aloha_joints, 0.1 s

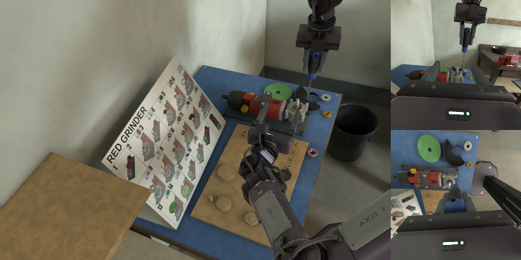R joints 110 62 -116 128 -74 4 56, 370 -224 228, -1 7 -100, -99 -15 0, 32. L joints 48 44 -94 94 4 40 -132, 412 -54 192, 0 -100 0, -100 0 0, 75. Torso joints 848. Base. Camera 269 607 898, 36 -55 -75, -90 -43 -12
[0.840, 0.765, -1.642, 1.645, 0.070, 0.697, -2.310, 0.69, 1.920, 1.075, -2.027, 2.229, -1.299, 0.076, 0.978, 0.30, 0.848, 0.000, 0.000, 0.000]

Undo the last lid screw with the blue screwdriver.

[0.841, 0.766, -1.642, 1.645, 0.070, 0.697, -2.310, 0.69, 1.916, 1.086, -2.018, 2.251, -1.300, 0.038, 1.501, 0.00, 0.848, 0.000, 0.000, 0.000]
